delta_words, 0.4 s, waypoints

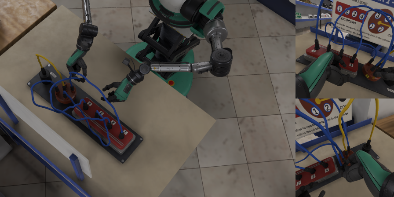R -157 1416 718, 34 75 -57, -94 27 -22, 3, tips 15 35 124, 16 60 125, 7 45 62, -10 43 55, -22 42 50. L -54 1446 660, -78 62 10, 13 -1 99, 15, tips 15 -26 125, 15 -68 126, 7 -43 74, -10 -40 66, -22 -39 60. Base. Camera 1559, 9 91 41, 100 -10 0

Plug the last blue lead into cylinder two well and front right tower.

R left 65 up 14 away 14 tipnear 4 cw 1 tipleft 5 close 3t501512496i503488496m500500500r501499500l500500500 L left 46 down 15 away 59 cw 10 tipleft 1 open 1t500500500i500500500m500500500r500500500l500500500 B500499500
